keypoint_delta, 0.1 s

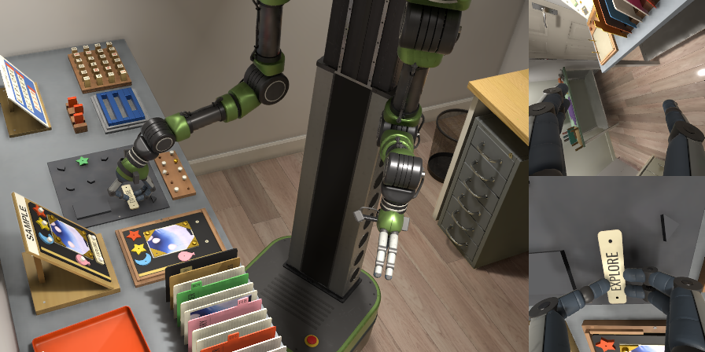R -274 1431 1418, -6 100 -2, 91 6 40, 16, tips 0 -17 129, 12 16 130, -12 16 130. L 352 1194 998, -16 65 -74, 13 76 64, 126, tips 0 75 145, 12 -74 147, -12 -74 147. Base. Camera 1434, 5 68 73, 100 -8 0

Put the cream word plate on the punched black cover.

R500500500504501502496501498t500501500i500499499m500498500 L500500500 B500500500
